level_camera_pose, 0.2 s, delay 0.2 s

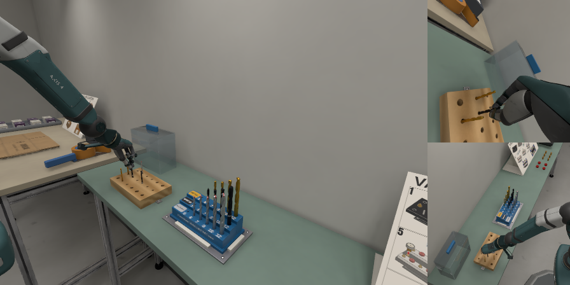R -327 369 759, 27 96 4, 12 -7 99, 0, tips 15 38 124, 17 54 126, 7 43 68. Base. Camera 460, 1 33 94, 100 -2 0
R418592440527596504512493599000t500500500i500500500m500500500 B500500500

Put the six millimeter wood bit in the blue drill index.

R419582440527596504512493599000t501505499i501495499
